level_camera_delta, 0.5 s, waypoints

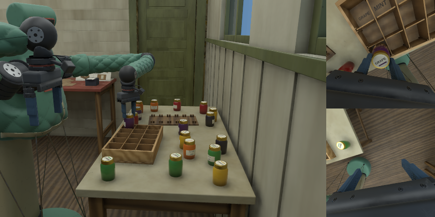R -312 213 727, 0 100 0, -14 0 -99, 110. L -173 403 1379, 0 100 0, -73 0 -68, 46. Base. Camera 526, 0 26 97, 100 0 0

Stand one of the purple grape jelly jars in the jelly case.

R500500500500500500500 L499538500500499500524 B500500500
